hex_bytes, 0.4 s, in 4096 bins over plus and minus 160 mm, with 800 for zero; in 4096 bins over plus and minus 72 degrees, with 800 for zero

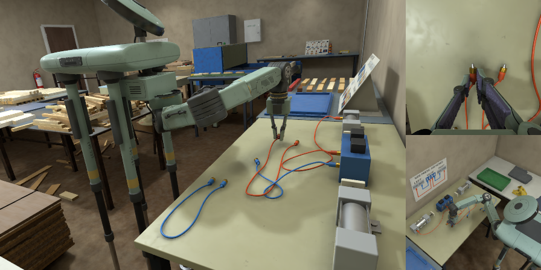R 268 364 966, 1 100 3, 92 0 -38, 12. Base. Camera 1255, -3 33 94, 100 9 0

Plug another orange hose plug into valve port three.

59F9845EC7F77F6AE4FFF800800800
